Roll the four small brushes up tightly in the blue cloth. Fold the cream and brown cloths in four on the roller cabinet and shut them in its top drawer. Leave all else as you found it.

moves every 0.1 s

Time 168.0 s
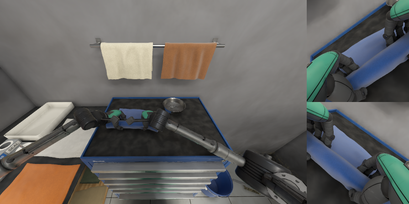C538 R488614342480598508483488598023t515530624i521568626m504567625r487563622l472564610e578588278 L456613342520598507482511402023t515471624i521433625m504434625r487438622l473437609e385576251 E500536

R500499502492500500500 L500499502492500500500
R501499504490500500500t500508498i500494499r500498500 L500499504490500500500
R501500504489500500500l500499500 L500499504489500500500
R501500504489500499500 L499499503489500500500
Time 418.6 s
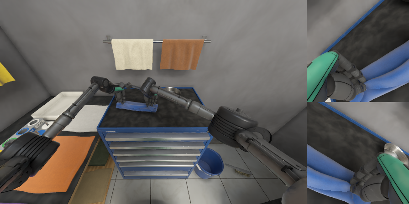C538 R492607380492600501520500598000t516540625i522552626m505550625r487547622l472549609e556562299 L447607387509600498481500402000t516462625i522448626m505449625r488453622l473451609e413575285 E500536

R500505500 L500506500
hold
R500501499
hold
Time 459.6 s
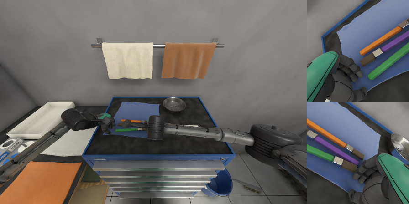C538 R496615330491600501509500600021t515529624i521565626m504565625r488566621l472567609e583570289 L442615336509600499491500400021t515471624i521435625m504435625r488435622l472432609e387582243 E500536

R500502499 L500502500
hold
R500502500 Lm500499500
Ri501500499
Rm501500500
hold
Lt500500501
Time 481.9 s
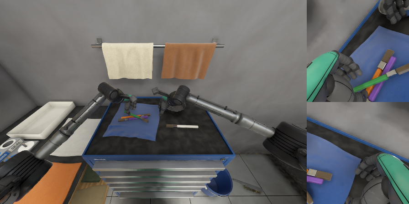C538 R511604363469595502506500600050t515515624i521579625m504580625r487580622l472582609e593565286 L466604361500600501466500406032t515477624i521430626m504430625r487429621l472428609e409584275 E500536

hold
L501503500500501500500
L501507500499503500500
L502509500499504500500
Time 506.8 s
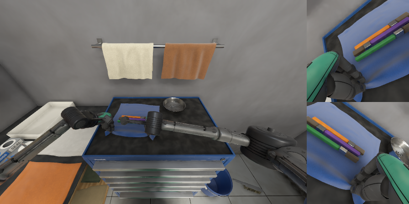C538 R495612331491600501508500600000t515539626i520551626m504550626r487547621l472549609e581572289 L443613335509600499492500400000t515462626i521448626m504449625r488453622l473451610e387582244 E500536

R500492503 L501492503
R500493505 L501492504500501500500
R500494507 L501494506
R501494507 L500494507
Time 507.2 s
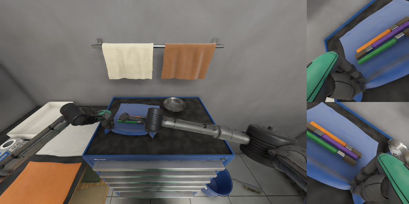C538 R495610333491600501509500600000t515539626i520551626m504550626r487547621l472549609e580571290 L443610337509600499491500400000t515462626i521448626m504449625r488453622l473451610e387582247 E500536

R501494508 L501494507
R501494508 L501494507
R500494508 L501494507
R501494507 L501495508
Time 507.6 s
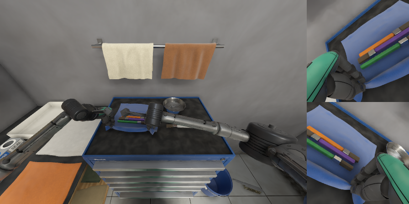C538 R495607336491600501509500600000t515539626i520551626m504550626r487547621l472549609e580570291 L444607340509600499491500400000t515462626i521448626m504449625r488453622l473451610e389582250 E500536

R501496508 L501495508
R501497508499500500500 L501496508
R500498508 L501497508499500500500
R500499508498500500500 L500499508
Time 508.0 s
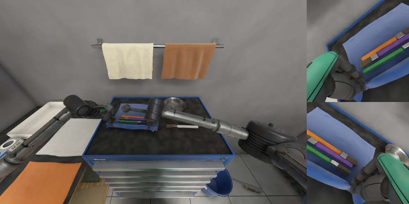C538 R495606340491600500509501600000t515539626i520551626m504550626r487547621l472549609e579569292 L444606343509600498491499400000t515462626i521448626m504449625r488453622l473451610e390582253 E500536

R501500509 L500500508498500500500
R501500509499500500500 L501500508
R501500509499500500500 L501500509498500501500
R501500509498500500500 L501500509
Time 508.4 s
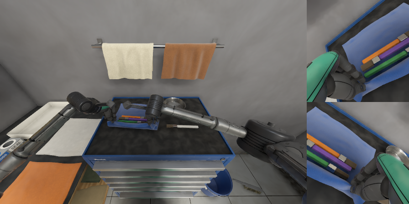C538 R496606343491600498509503600000t515539626i520551626m504550626r487547621l472549609e578569292 L444606347508600496491497400000t515462626i521448626m504449625r488453622l473451610e393583257 E500536

R501500509 L501500508498500500500
R501500508499500500500 L501499508
R501500508498500500500 L501500508498500500500
R501500508e498495503 L501500508
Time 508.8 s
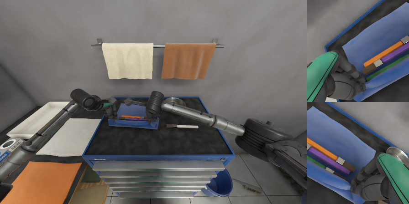C538 R496606346491599495509506599000t515539626i520551626m504550626r487547621l472549609e577568293 L444606350508599493491494401000t515462626i521448626m504449625r488453622l473451610e395583261 E500536

R500500508498500500500 L501501507498500501500
R501501507 L500501507
R500501506499500500500 L500502506498500500500
R501502506499500500500 L501502506
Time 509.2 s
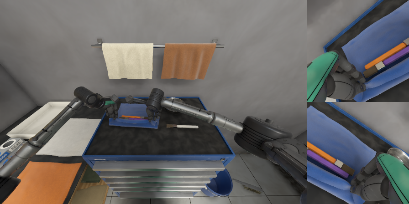C538 R496607349491599493509508599000t515539626i520551626m504550626r487547621l472549609e576567294 L445607353508599491491491401000t515462626i521448626m504449625r488453622l473451610e397583264 E500536

R500502506498500501500 L501502505499500500500
R501502506 L501502505499500500500
R501502506498500500500 L500502505498500500500
R501502506 L501502506498500500500
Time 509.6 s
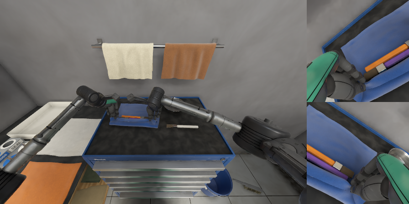C538 R496608352490599490509511599000t515539626i520551626m504550625r487547621l472549609e575567294 L445608355508599489491489401000t515462626i521448626m504449625r488453622l473451610e398583266 E500536

R500502506498500500500 L501502506
R500502505 L501502506499500501500
R500502505498500500500 L500501505498500501500
R501502505 L500501505
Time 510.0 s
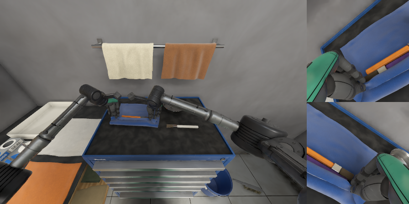C538 R496608354490599488509513599000t515539626i520551626m504550625r487547621l472549609e574567294 L445608357507599486491487401000t515462626i521448626m504449625r488453622l473451610e400583269 E500536

R501501504
hold
hold
L500500500
hold
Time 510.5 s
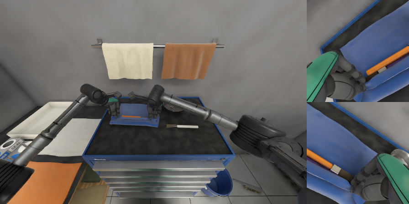C538 R497609355490599487509514599000t515539626i520551626m504550625r487547621l472549609e574567295 L445609358507599486491486401000t515462626i521448626m504449625r488453622l473451610e401582269 E500536

hold
hold
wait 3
R500500500 L500500501
R500500501499501500500 L501500502499500499500
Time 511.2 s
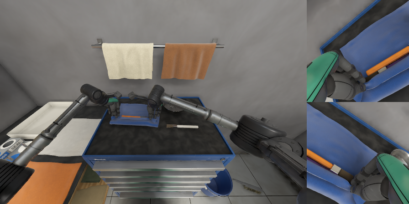C538 R497609355490599487509514599000t515539626i520551626m504550625r487547621l472549609e574567295 L445609358507599486491486401000t515462626i521448626m504449625r488453622l473451610e401583269 E500536

R500501501 L501500503
L501499504
R500500501
hold
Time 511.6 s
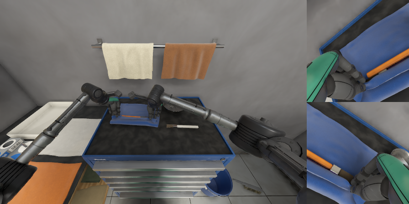C538 R497609355490599486510514598000t515539626i520551626m504550625r487547621l472549609e573567295 L445609359508599485491485401000t515462626i521448626m504449625r488453622l473451610e402582271 E500536

hold
hold
Rt503524490i500489495m500495497r500501500l500501500 Lt502476491i499512495m501504498r499499500l499498500
Rt502511495i501499498m500503499r500508501l499506501 L500500500t501489495i499502498m500497499r499493500l499493501
Rt501496498i501509500m500511500r500512501l499514501 Lt500503498i499496498m500490500r500486500l499486500
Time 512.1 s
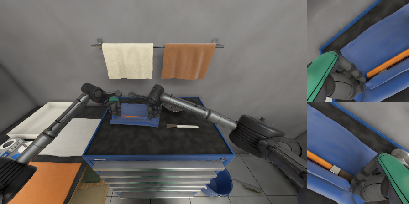C538 R497609355490599487509514598000t515539625i521553626m504553625r487551622l472552609e573567295 L445609359508599485491486401000t515461625i522446626m504447625r487449622l472447610e402582271 E500536

Rt500491499i501512500r500515500l500516501 Lt500509499i499488500m500489500r500488500l500486500
Rt500488500i500512499m500512500l501511500 Lt500511500i500488500m500489501r501493499l500492499
Ri500507499m500506500r500507499l501506499 Li500490500m500494500r500494500l501494499
Rt500497500i500502500r500503500 Lt500503500i500497499m500498500
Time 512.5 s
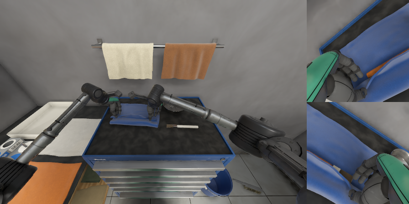C538 R497609355490599487509514598021t515529624i521565625m504565625r487564621l472566609e573567295 L445609359508599485491486401022t515472624i521435625m504435625r488437621l472435609e402582271 E500536

hold
Lt500499500i500501500
hold
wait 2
R500497501 L500497501
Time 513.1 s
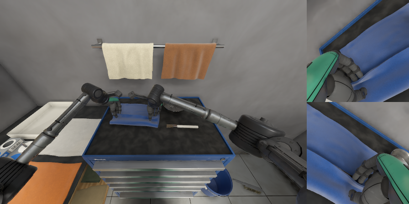C538 R497609355490599487509514598021t515529624i521564626m504565625r487565622l472567609e573567295 L445609359508599485491485401021t515471624i521435625m504435625r487435622l473433609e402582271 E500536

R500495502 L500495502
R500493502 L500493502
R500493502 L500493502
R500493502 L500492503501500500500
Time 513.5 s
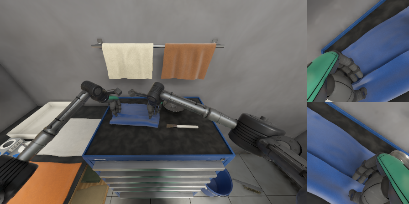C538 R497607356490599487510514598021t515529624i521564626m504565625r487565622l472567609e573566295 L446606360508599485491486401021t515471624i521435625m504435625r487435622l473433609e402582272 E500536

R500492503501500500500 L500492503
R499491503503500500500 L500492502502500500500
R499490502504500500500 L500491502504500500500
R500490502504500500500 L499490502505500500500
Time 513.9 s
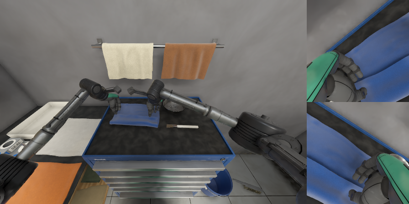C538 R496603358490599490509511599021t515529624i521564626m504565625r487565622l472567609e573565296 L445603362508599489491490401021t515471624i521435625m504435625r487435622l473433609e402581272 E500536

R501491502504500500500 L500490502504500500500
R500494501503500500500 L500494501
L500497501501500500500
hold
L500500500
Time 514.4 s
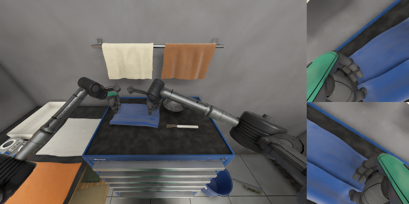C538 R497601358490599494510507599021t515529624i521564626m504565625r487565622l472567609e573564296 L445601362508599492491493401021t515471624i521435625m504435625r487435622l473433609e402581272 E500536

hold
hold
hold
R513500496501500499500t500495500i500505500m500505500r500505500l500505500 L495499501500499499500
R525500493501499498500 L491498503501499497500
